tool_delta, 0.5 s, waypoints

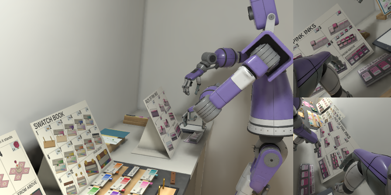R 285 381 2049, 0 100 0, -89 0 -46, 42, tips 16 19 124, 24 75 125, 6 76 125, -10 40 66. L 287 514 1842, 0 100 1, 94 0 -34, 78, tips 15 0 124, 24 -93 125, 6 -94 125, -10 -40 66. Base. Camera 625, 2 21 98, 100 -8 0

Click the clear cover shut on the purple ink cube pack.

R500500500500500500499t500500500i500501500m500500500r500500499 L488500496500499500499t500500500i500500500m500500500r500500500 B500500500
